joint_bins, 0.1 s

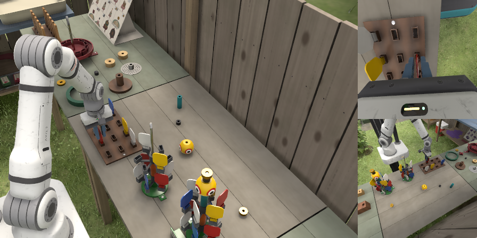R joints -46 29 118 0 32 138, 377 332 927, 0 0 -100, -100 2 0, 15. Torso joints 541. Base. Camera 98 -665 1939, 40 61 -68, 84 -54 1

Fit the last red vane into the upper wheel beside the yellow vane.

128 128 128 128 128 128 1 128 128 128 128
